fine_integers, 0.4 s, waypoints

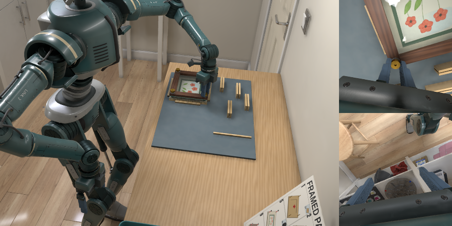R 222 -352 16, 0 -1 -100, 1 100 -1, 110. L 427 331 67, 0 -1 -100, 34 94 -1, 21. Base. Camera 702 -1020 1003, -25 75 -61, 94 34 4
22213,-35245,1577,-119,-31415,114,11000,42723,33056,6707,5379,30907,-153,2093,0,0,0

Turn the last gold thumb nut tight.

22246,-35230,1582,-119,-31415,115,11000,42718,33059,6706,-4360,31082,-127,3593,-5,12,0
